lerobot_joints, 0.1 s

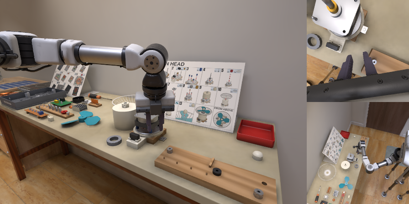R joints -46 91 95 114 103 88 -105, 722 -57 892, 17 12 -98, 59 -81 0, 26. Torso joints 657. Base. Camera 314 -320 1140, 79 52 -32, 54 -84 -3
{"j1.pos": -45.9, "j2.pos": 91.0, "j3.pos": 94.7, "j4.pos": 113.8, "j5.pos": 103.0, "j6.pos": 88.2, "j7.pos": -104.8, "grip.pos": 24, "t1.pos": 656.8, "forward.pos": 0.0, "left.pos": 0.0, "turn_left.pos": 0.0}

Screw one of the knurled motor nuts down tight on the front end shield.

{"j1.pos": -43.7, "j2.pos": 89.0, "j3.pos": 94.1, "j4.pos": 111.4, "j5.pos": 100.2, "j6.pos": 89.5, "j7.pos": -112.3, "grip.pos": 24, "t1.pos": 656.8, "forward.pos": 0.1, "left.pos": -0.1, "turn_left.pos": 0.0}
